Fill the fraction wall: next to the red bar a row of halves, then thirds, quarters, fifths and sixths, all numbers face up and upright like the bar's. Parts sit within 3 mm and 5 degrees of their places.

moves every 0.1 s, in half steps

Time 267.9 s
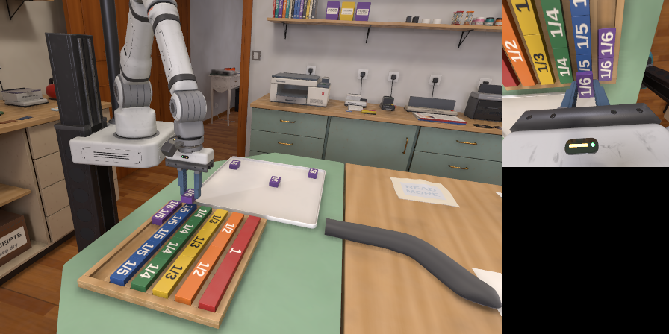C522 R467594428501600500404501527029e430467478

R437502416
R439504417
R443504424
R453506439497502499500
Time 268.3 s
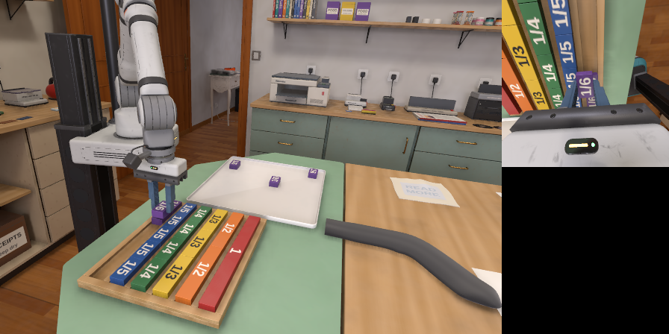C522 R452595408500600501404500528029e424472468

R467508457
R484510478
R495512493
hold
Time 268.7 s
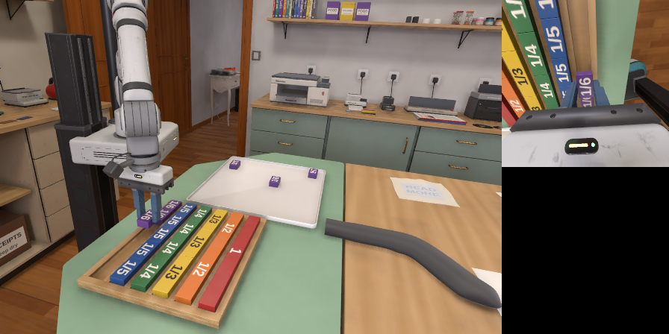C522 R447597402500600500404500529029e422474464

R501502502
hold
hold
R503510501
